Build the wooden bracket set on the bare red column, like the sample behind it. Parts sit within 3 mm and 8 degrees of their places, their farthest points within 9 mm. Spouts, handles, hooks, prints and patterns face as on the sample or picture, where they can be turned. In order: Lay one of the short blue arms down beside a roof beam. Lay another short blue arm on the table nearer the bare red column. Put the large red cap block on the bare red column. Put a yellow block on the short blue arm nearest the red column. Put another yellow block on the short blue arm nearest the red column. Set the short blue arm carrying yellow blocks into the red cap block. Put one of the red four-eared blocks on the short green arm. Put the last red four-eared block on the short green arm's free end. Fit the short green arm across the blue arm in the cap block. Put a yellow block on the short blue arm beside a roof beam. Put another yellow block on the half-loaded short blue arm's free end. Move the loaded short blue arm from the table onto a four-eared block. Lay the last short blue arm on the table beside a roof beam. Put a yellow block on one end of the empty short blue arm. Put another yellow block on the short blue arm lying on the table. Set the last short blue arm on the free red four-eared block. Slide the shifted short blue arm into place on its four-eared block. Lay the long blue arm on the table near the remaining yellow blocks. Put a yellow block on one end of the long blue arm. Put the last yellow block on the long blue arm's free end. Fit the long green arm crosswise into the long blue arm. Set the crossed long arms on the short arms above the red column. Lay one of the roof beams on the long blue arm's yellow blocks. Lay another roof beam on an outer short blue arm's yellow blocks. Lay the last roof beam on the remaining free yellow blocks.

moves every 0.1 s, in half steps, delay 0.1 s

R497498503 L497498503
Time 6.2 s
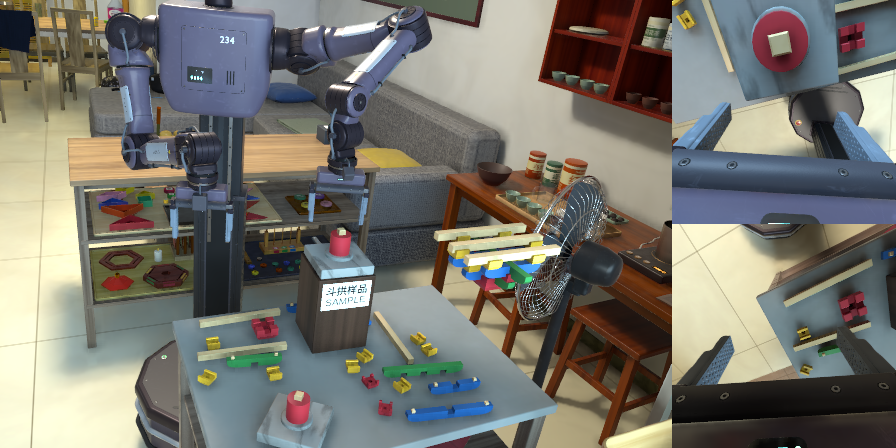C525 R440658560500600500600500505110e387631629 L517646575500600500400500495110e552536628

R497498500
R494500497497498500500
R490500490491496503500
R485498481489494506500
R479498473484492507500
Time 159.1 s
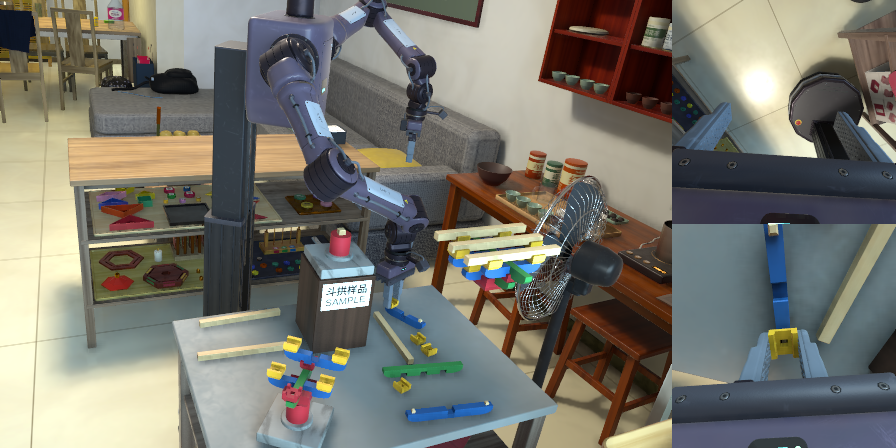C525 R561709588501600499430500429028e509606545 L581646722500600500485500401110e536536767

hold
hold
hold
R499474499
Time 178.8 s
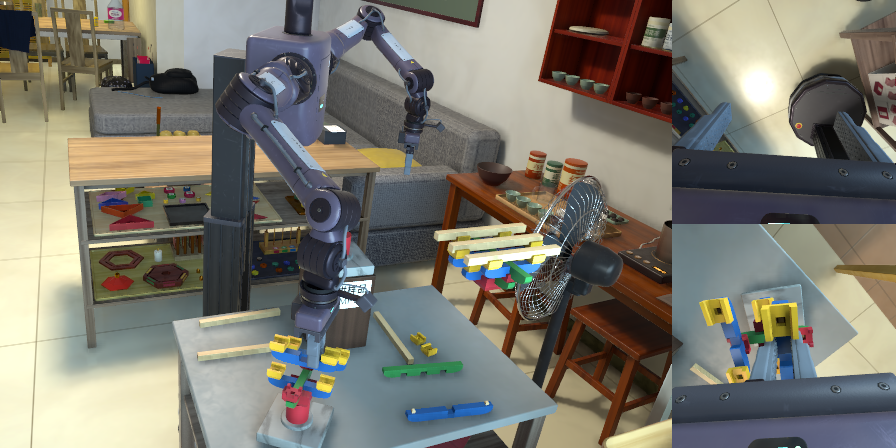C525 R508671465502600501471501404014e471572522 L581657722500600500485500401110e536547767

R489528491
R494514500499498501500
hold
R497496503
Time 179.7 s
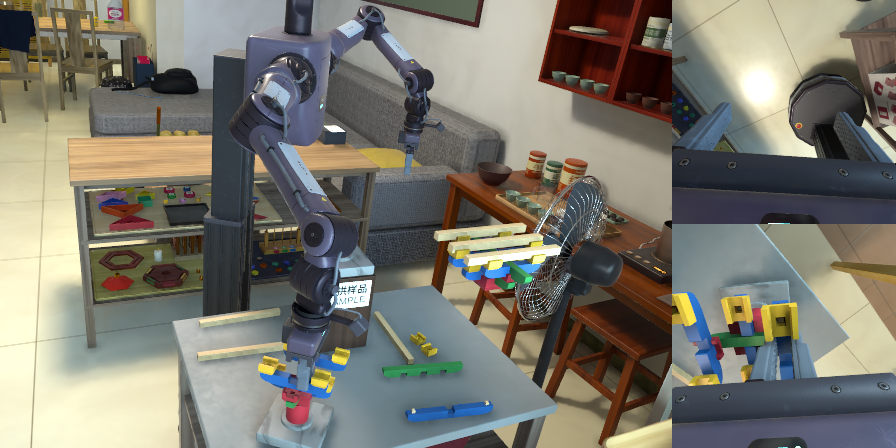C525 R506677462500600501474500403014e473576522 L581657722500600500485500401110e536547767

hold
hold
hold
R497504503
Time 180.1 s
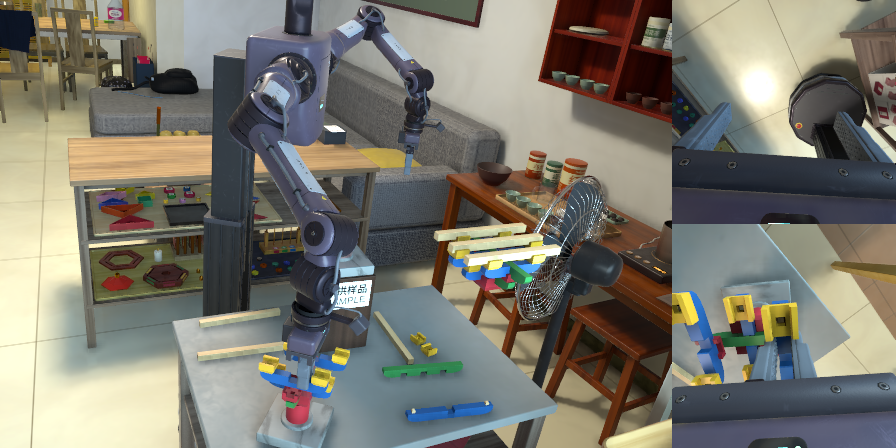C525 R506677463500600501474500403014e473575522 L581657722500600500485500401110e536547767

R497510503
R497516503
R497516503
R499512504
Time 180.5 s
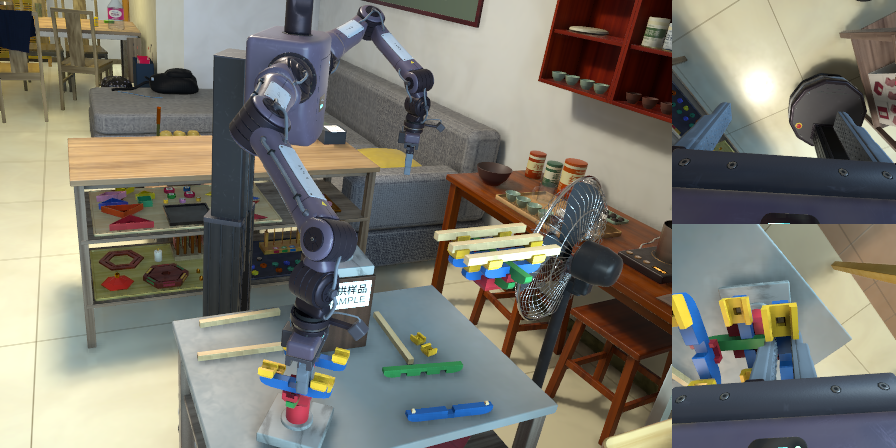C525 R505680462500600501474501403014e474576522 L581657722500600500485500401110e536547767

R497506503
R497500503
hold
hold
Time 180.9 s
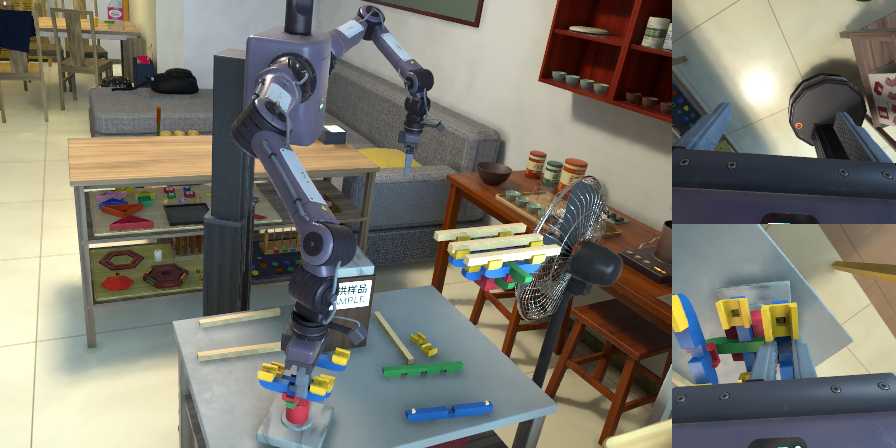C525 R505681463500600501474500403014e474578522 L581657722500600500485500401110e536547767

hold
R499498501500500500511
hold
R499498504
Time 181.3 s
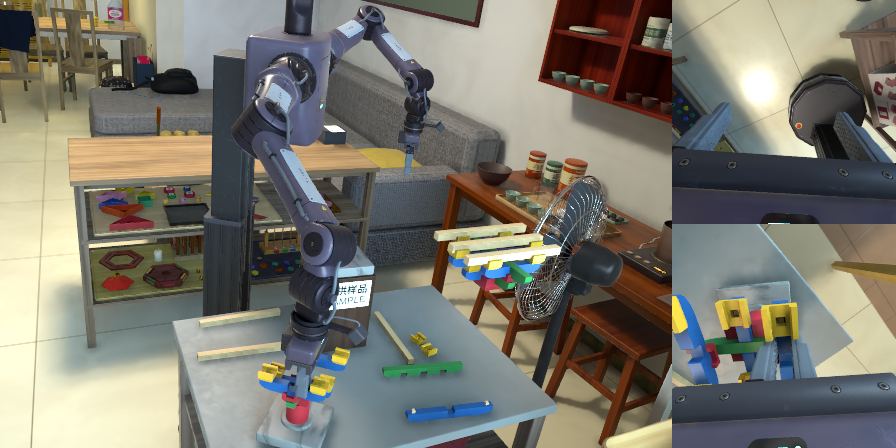C525 R505681462500600501474501403014e475578522 L581657722500600500485500401110e536547767

hold
hold
hold
hold
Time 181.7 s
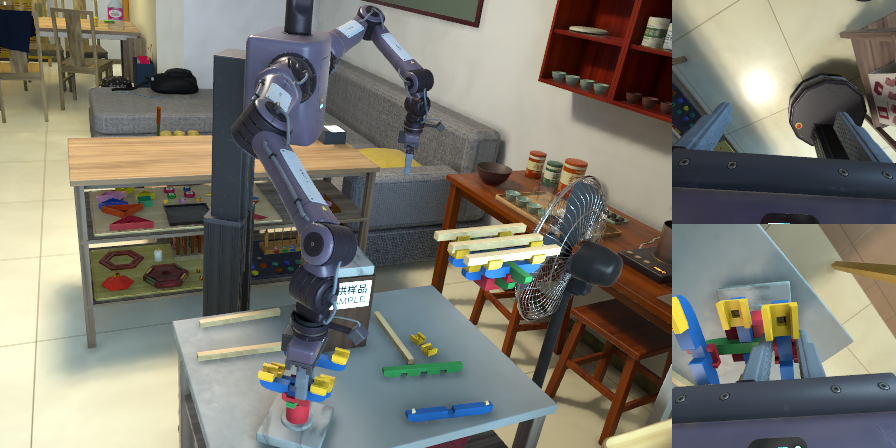C525 R506681463500600501474501403025e475578522 L581657722500600500485500401110e536547767

hold
R497474503
R497452503
R497446503
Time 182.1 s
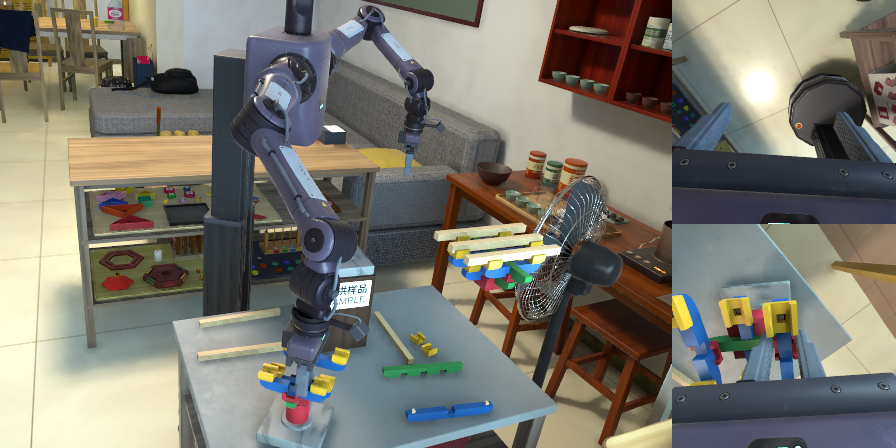C525 R505678462500600501474500403025e474577522 L581657722500600500485500401110e536547767

R499450504500500500506
R501450510
R505452520
R516466543
